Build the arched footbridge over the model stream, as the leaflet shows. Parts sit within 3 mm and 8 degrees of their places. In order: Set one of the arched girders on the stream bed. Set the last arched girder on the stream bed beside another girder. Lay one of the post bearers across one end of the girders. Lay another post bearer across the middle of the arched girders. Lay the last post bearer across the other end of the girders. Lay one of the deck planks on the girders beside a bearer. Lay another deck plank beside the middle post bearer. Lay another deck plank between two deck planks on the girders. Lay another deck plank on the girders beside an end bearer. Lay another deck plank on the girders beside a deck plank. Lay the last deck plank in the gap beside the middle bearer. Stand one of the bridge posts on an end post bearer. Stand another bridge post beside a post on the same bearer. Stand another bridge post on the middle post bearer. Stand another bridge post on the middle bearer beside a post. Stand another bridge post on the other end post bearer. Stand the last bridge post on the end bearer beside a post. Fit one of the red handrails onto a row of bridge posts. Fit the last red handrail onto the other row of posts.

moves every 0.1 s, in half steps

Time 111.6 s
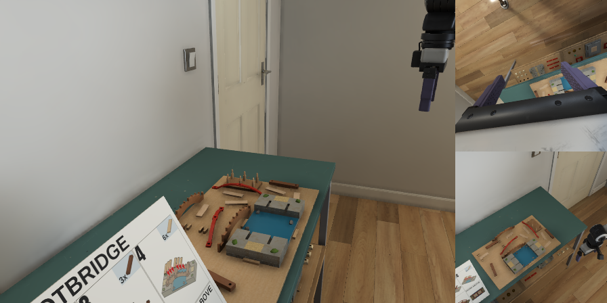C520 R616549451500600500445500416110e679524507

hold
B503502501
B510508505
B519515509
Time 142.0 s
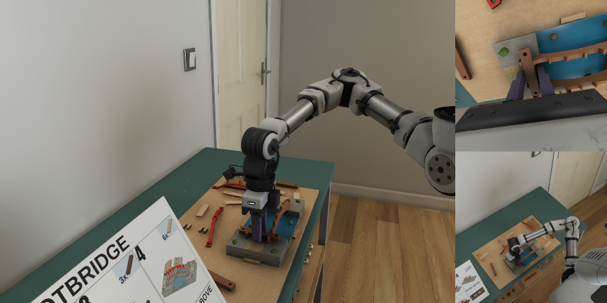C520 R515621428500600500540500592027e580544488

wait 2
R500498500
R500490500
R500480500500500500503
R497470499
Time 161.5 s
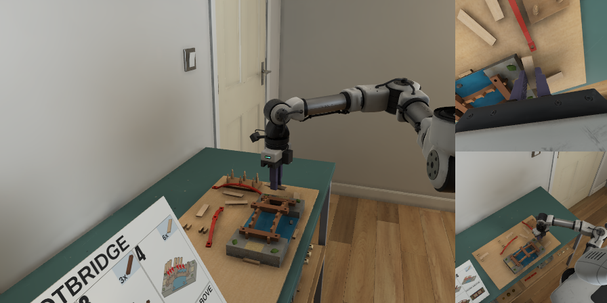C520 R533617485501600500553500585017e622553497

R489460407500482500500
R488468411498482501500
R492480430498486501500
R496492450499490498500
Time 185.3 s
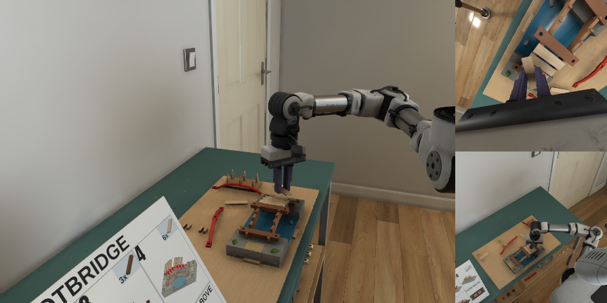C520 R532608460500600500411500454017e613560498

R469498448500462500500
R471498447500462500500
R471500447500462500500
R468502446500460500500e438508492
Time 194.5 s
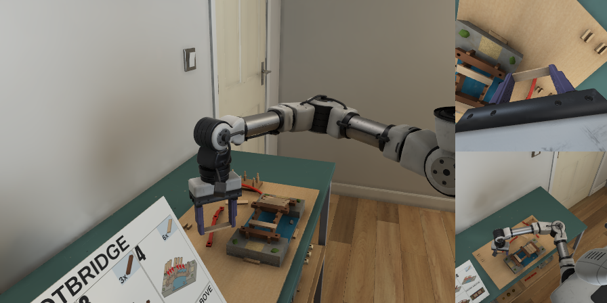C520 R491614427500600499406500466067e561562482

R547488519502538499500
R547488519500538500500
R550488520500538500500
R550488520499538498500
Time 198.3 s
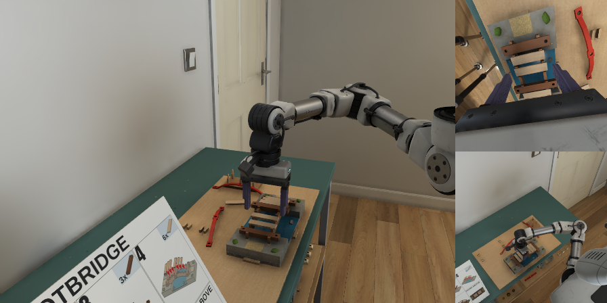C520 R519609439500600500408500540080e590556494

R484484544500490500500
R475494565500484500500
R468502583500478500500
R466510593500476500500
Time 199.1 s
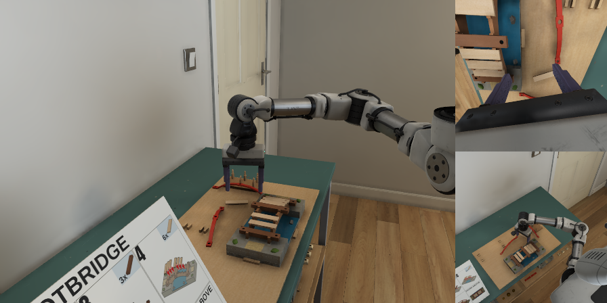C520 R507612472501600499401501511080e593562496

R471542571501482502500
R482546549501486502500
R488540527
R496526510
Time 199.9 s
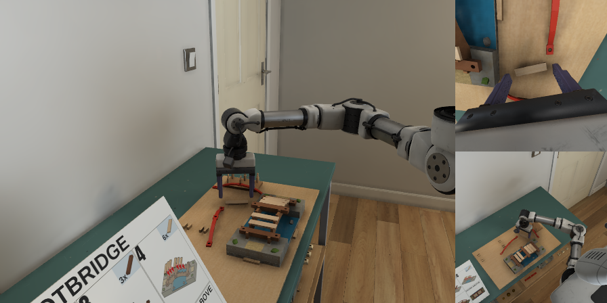C520 R503623484500600499400500501080e592568496

hold
R500506500
R501512502
R503520501
R503524501
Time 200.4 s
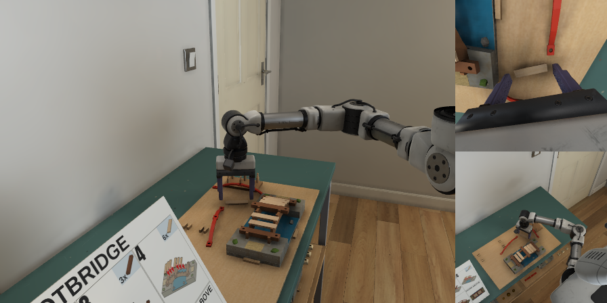C520 R503625484500600499400500501080e592569496

R501522502
R500514500
R500508500
R500504500
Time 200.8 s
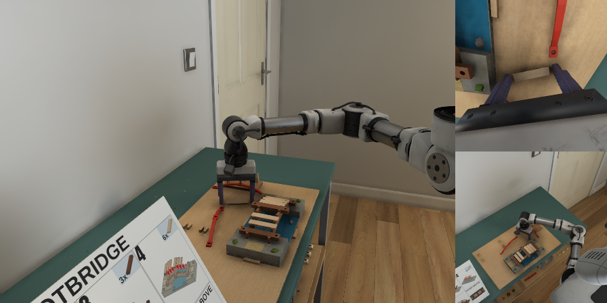C520 R503629484500600499400500501080e592571496

R500502500
R500500500500500500482
hold
R500500500
hold
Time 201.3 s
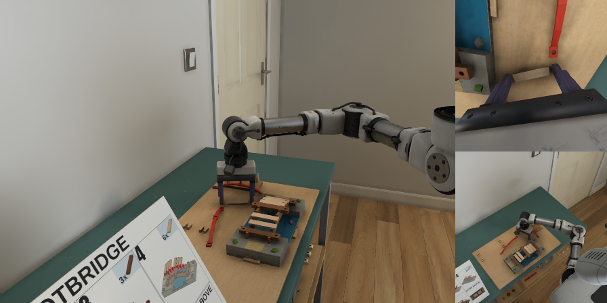C520 R503629484500600499400500501073e592571496

hold
hold
R500498500
R500492500500500500494
R501480497
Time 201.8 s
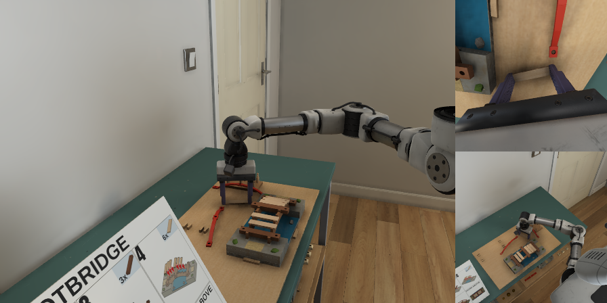C520 R503628484500600499400500501067e592571496

R503460492500502500500
R508444483500504500500
R517438464500510500500
R526438443500516500500
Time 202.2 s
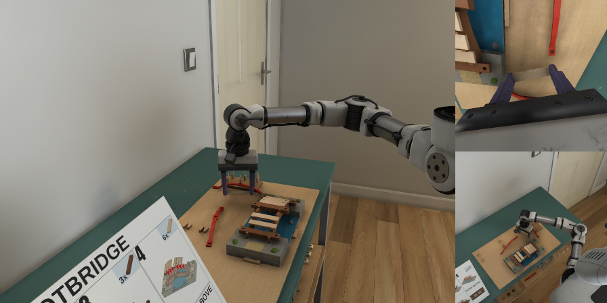C520 R505618480500600499400500505067e594565496

R532448428499520498500
R537460419499524498500
R539472414500526500500
R542480410500524500500
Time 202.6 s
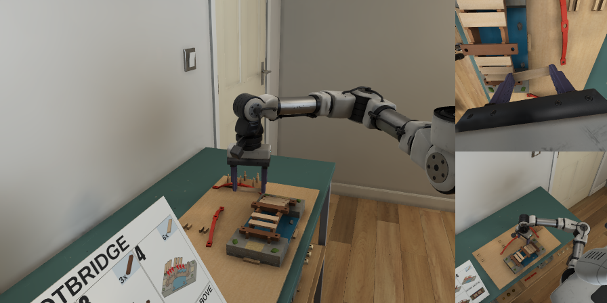C520 R512609463500600500402500522067e596559496

R539490412499524498500
R535498420497522499500
R527506436498518501500
R520508455500512500500
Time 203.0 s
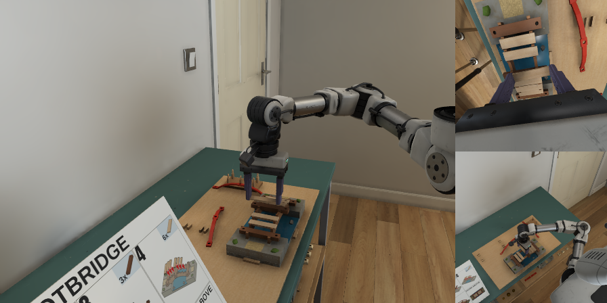C520 R520608446500600500407500537067e595556496

R511510476499506498500
R505512491
R500510500
hold
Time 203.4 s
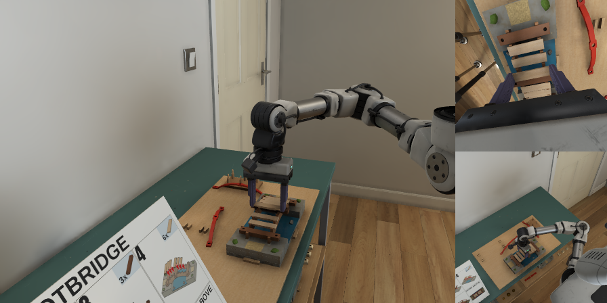C520 R521610443501600500408501539067e594557496

R500502500
hold
R500500500
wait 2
R500504500
R501510502499502503500
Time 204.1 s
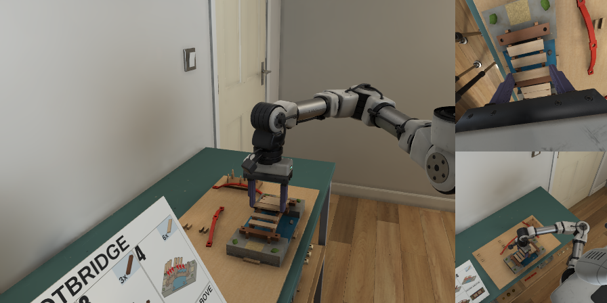C520 R521611443501600500408501539067e594557496

R501512502
R501512502
R500512500
R500510500
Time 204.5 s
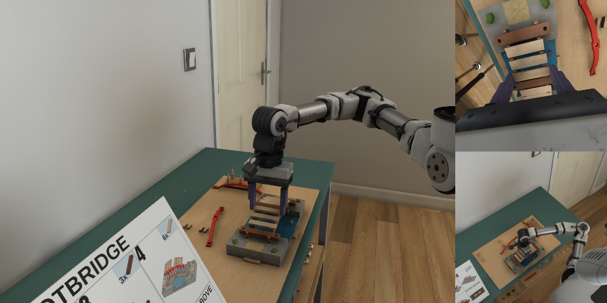C520 R521613444500600499408500540067e595559496

hold
hold
hold
R500500500500500500510
hold
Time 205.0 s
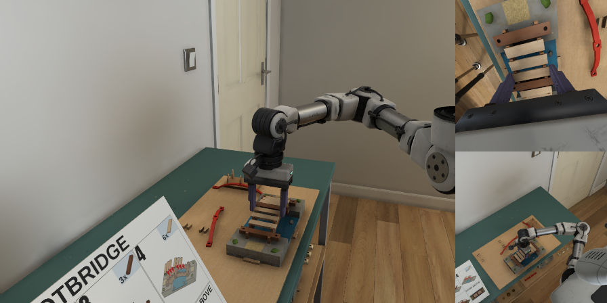C520 R521614444500600499408500540069e595559496

hold
hold
R500496500
R500486500
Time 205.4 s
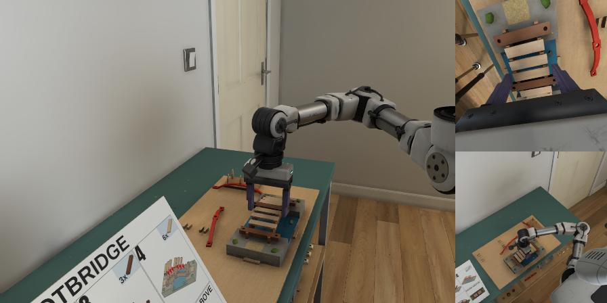C520 R521613444500600499408500540077e595559496

R499478503500500500460
R499478509500500500460
R499484529500500500460
R497490554500500500460e524508505
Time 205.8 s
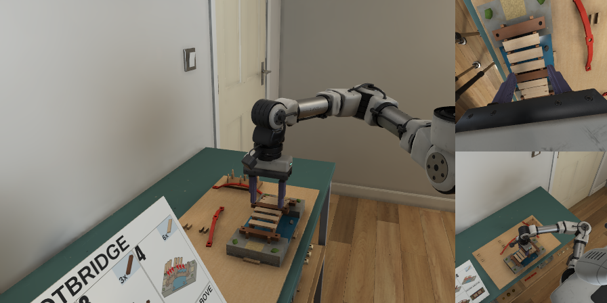C520 R521609448500600499408500540054e597557496

R494496579500500500461
R494502598
R494506609502500499500
R494508613
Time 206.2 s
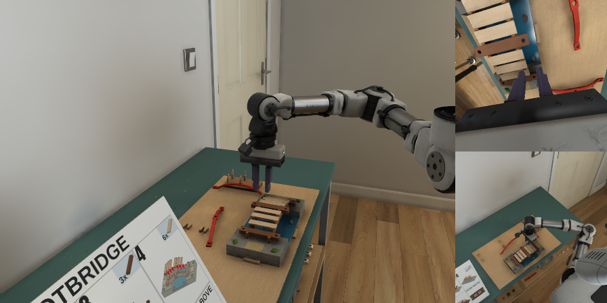C520 R520609469500600499408500540022e604560498

R492510614
R492510614
R493512612
R493516607
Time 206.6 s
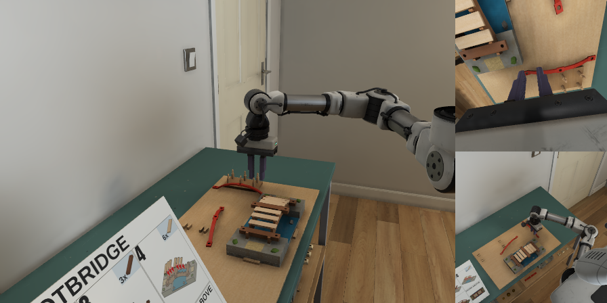C520 R519612493500600499408500540022e608562498

R493518596
R495518576502498499500
R497516549
R497514523
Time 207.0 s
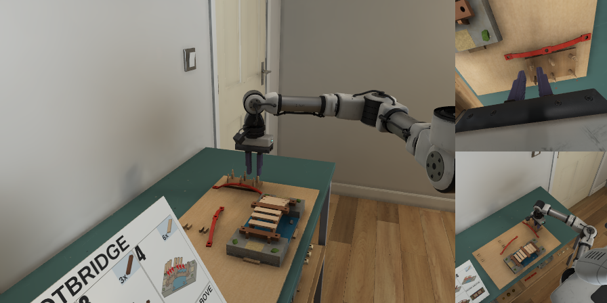C520 R518615507500600499408500539022e607563498

R498510505
R498506501
R500504500
hold
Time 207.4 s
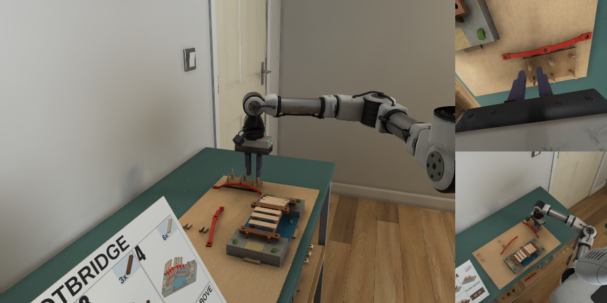C520 R518617508500600500408500539022e607564498

hold
hold
R500510500
R502520499500502500500
R502532499
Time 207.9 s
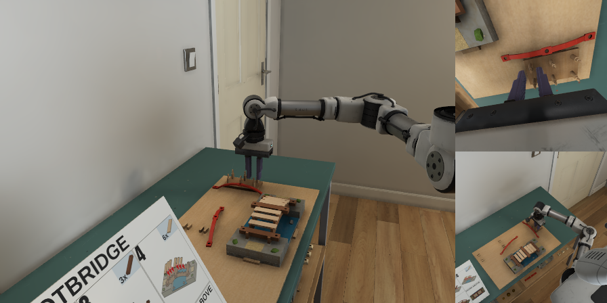C520 R518620508500600500408500540022e607565498

R500536500
R500530500
R500522500
R500512500
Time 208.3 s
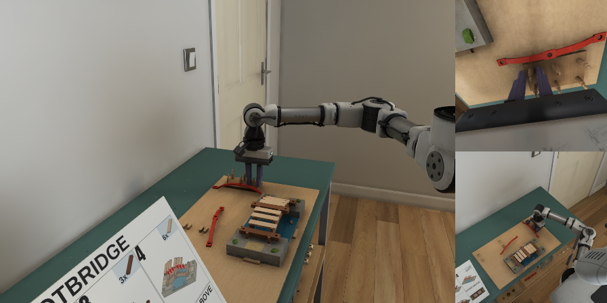C520 R518626508500600500408500540022e608568498

hold
hold
R500500500500500500485
hold
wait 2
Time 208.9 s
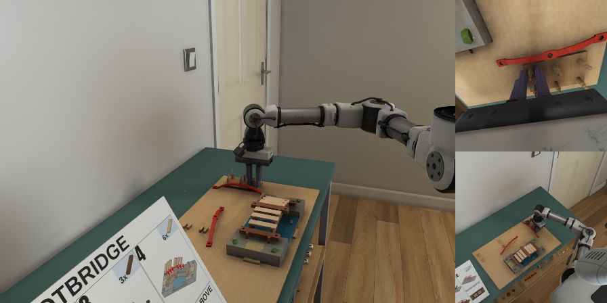C520 R518626508500600500408500540010e608569498

hold
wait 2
R500492500
R500484500
R500474500e500496500
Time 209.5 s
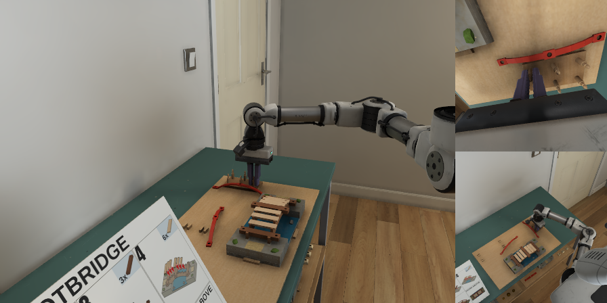C520 R518624508500600500408500540009e608568498

R501466493
R503460472
R509456449
R513462423
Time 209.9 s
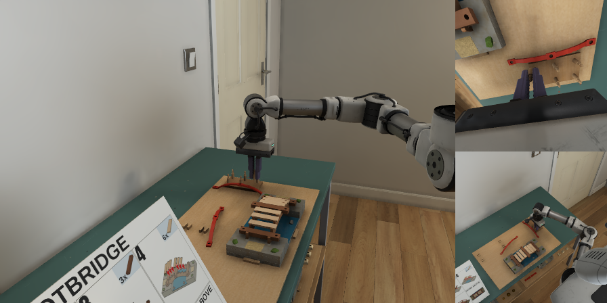C520 R519616502500600500408500540009e609565498

R515468407
R516478400
R516486404
R512496421
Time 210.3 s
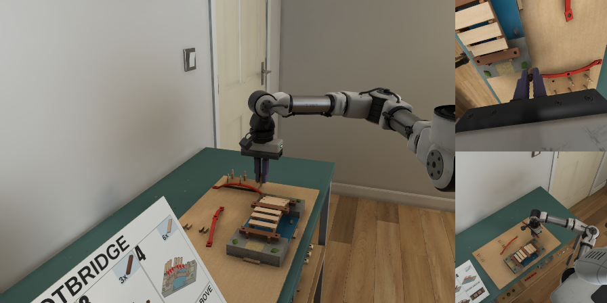C520 R522611482500600500408500540009e610561498

R508504442
R506510467
R502512488
R499508498
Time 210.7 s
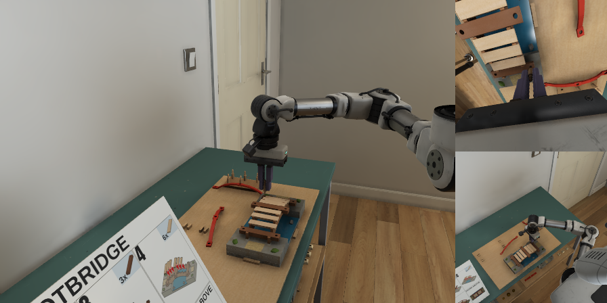C520 R523612474500600500408500540009e609562498

hold
R500500500
hold
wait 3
R500504500
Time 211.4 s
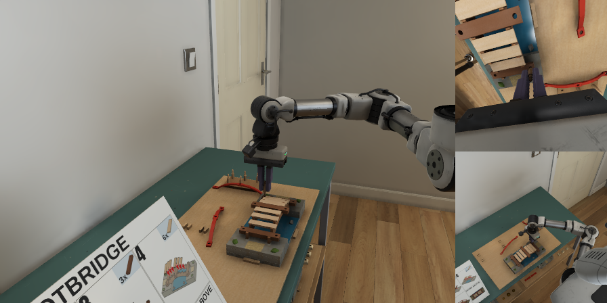C520 R523613473500600500408501540009e609562498

R500508500
R502508499
R502508499
hold
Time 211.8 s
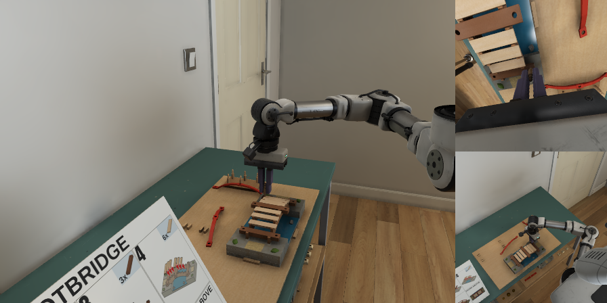C520 R523615473500600500408500540009e610563498

hold
hold
R500504500
R500508500
R500508500
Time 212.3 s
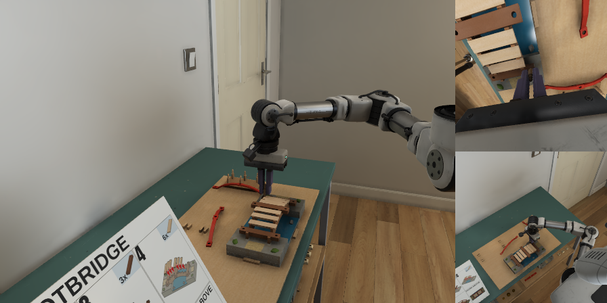C520 R523615473500600500408501540009e610563498

R500506500
R500504500
hold
hold
hold
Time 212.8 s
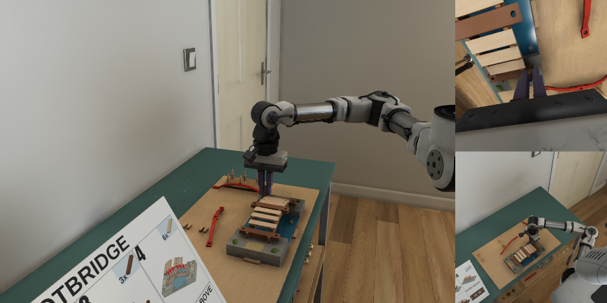C520 R523616473500600500408501540009e610564498

R500500500500500500510
hold
hold
hold
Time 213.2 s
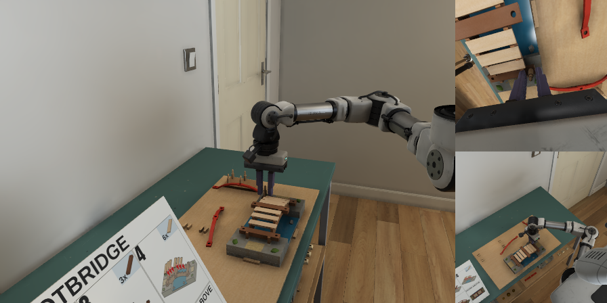C520 R523616473500600500408501540019e610564498

R500494500
R500486500
R500472500
R500458500
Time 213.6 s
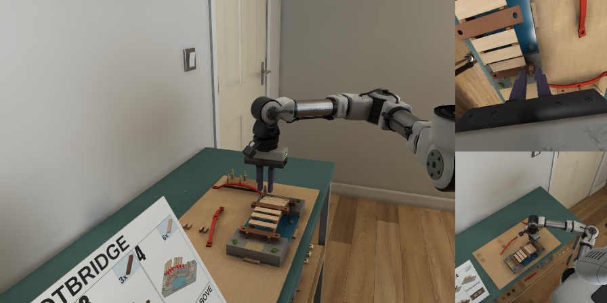C520 R523612473501600500408501540019e610562498

R499454503500500500503
R500462504
R499476518
R499490538
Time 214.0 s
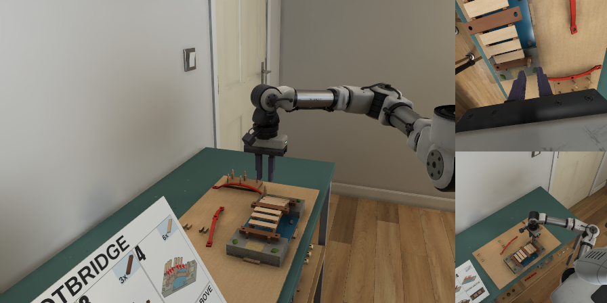C520 R523605476500600499408501540022e610558498

R497502560
R498510581
R497516595
R496522602
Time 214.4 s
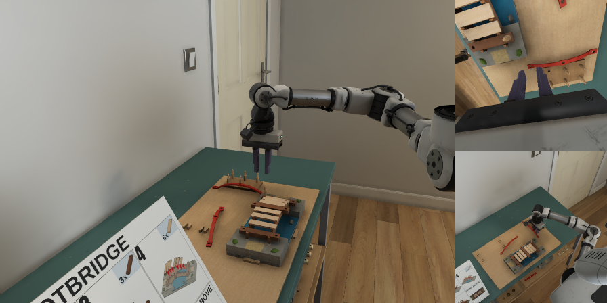C520 R523607494500600499408501540022e612560498

R495526600
R496528597
R497526584
R499524564
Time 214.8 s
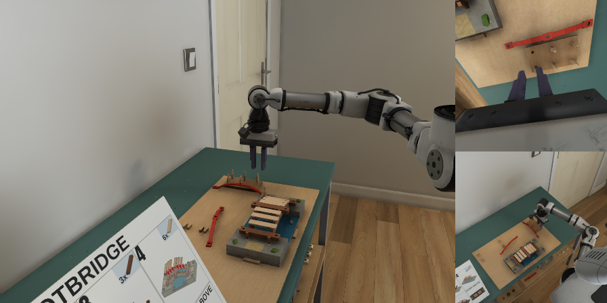C520 R522613513500600499408501540022e611563498

R498522540
R497518519
R498512505
R500506500
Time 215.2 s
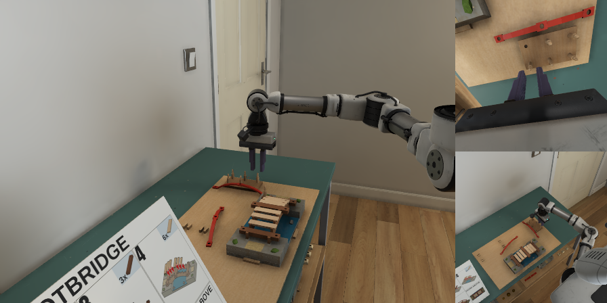C520 R522616517500600499408500540022e610564498

R500504500
hold
R500500500
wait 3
R503510501
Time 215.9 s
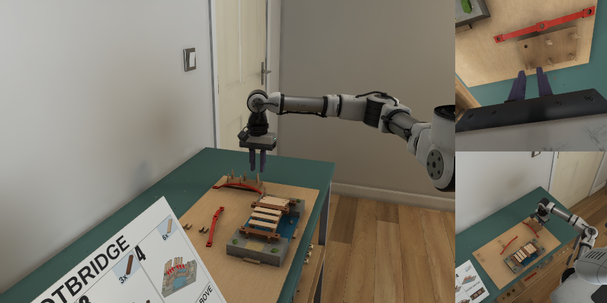C520 R522616517500600499408500540022e610565498

R503520501e504516500
R502532499e503524501
R499536498
R500532500
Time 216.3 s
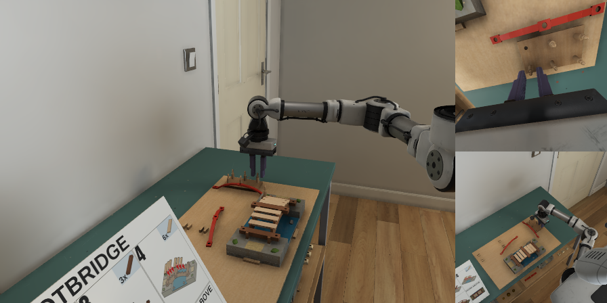C520 R522622517500600499408500540022e610568499

R500522500
R500512500
R500506500
hold
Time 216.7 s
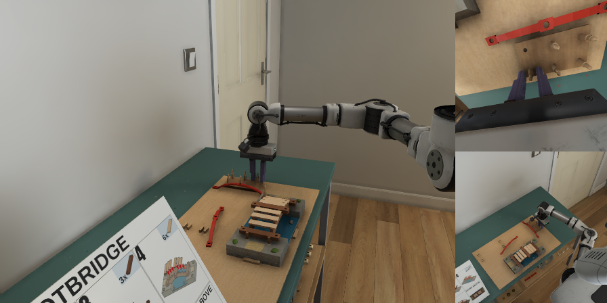C520 R522626517500600499408500540022e610570499

R500500500500500500485
hold
hold
hold
hold
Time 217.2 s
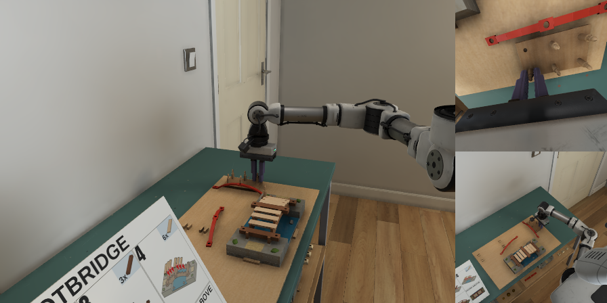C520 R522626517500600499408500540009e610570499

hold
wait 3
R500492500
R500484500
R500478500
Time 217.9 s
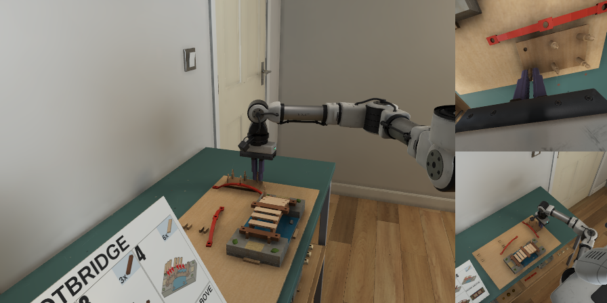C520 R522624517500600500408500540009e610569499

R502476495
R508476479
R516476461
R525476437
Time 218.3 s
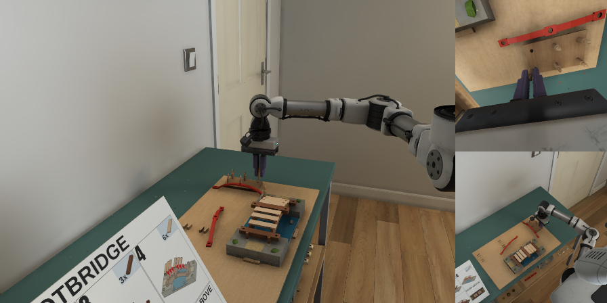C520 R524619513500600500408500540009e613567499

R532476417
R536478406
R538478401
R539482398
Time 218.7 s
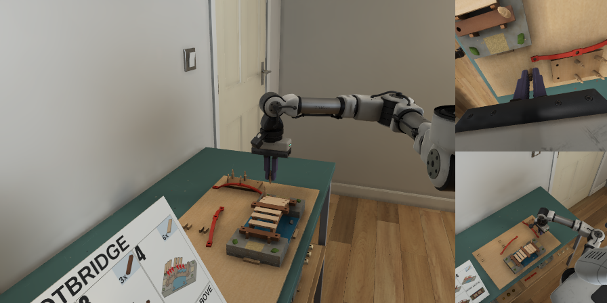C520 R531614493500600500408500540009e621564498

R540484400
R539486403
R535490409
R527496425
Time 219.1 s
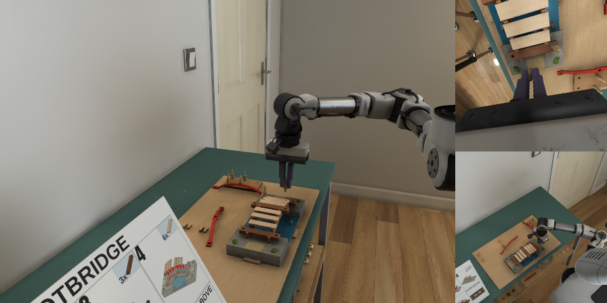C520 R539611473500600500408500540009e625562498

R521502448
R512508471
R503510488
hold
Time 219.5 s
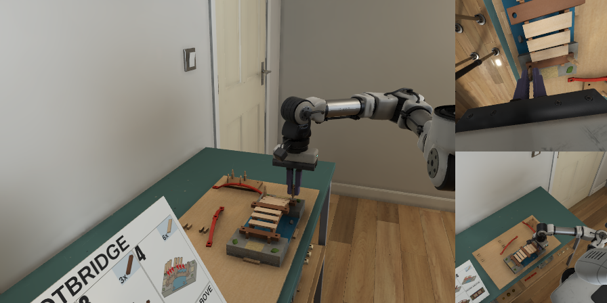C520 R542613466501600500408501540009e626562498

hold
R500500500
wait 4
R502504499
R503508501
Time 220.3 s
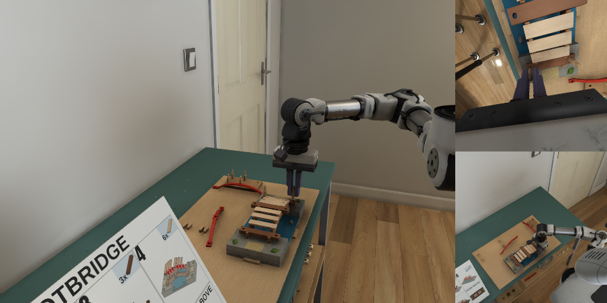C520 R542613465501600500408501540009e626562498

R503508501
R500508500
hold
hold
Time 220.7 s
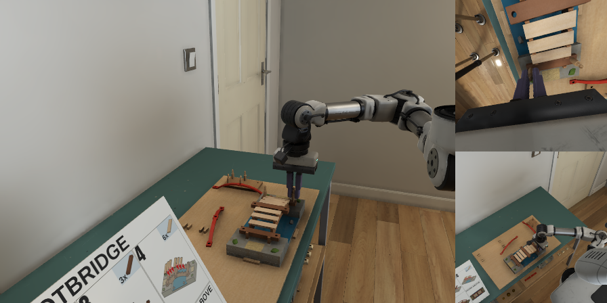C520 R542615465501600500408501540009e626563498

hold
R500504500
R500508500
R500508500
R500506500
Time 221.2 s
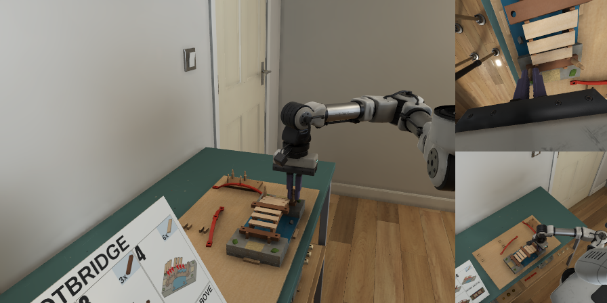C520 R542616466501600500408501540009e626564498

hold
hold
hold
R500500500500498500510
hold
